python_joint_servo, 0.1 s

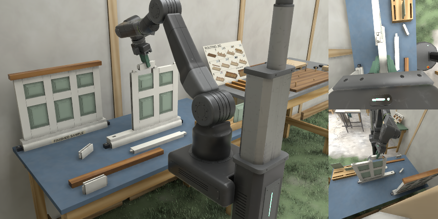R joints 3 49 51 -19 79 91, 700 -167 412, 0 -32 -95, -100 0 0, 19. Torso joints 519. Base. Camera -674 817 821, 73 -58 -37, -63 -78 0
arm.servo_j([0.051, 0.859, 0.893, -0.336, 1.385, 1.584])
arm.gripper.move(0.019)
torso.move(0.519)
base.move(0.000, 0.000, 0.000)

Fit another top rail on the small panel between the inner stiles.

arm.servo_j([0.049, 0.883, 0.850, -0.336, 1.401, 1.579])
arm.gripper.move(0.000)
